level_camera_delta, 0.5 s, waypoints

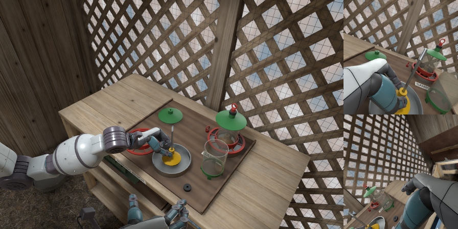R -28 598 329, 13 47 87, 99 0 -15, 119, tips 21 -14 152, 30 130 154, 6 130 155. L 7 740 647, 73 65 -19, -23 -2 -97, 7, tips 22 -39 152, 25 -76 155, 9 -56 79. Base. Camera 823, 1 64 77, 100 -2 0

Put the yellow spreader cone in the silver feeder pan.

R500500500t500500500i500500500m500500500 L499517499500500500493t503486496i502515495m500500500 B500500500
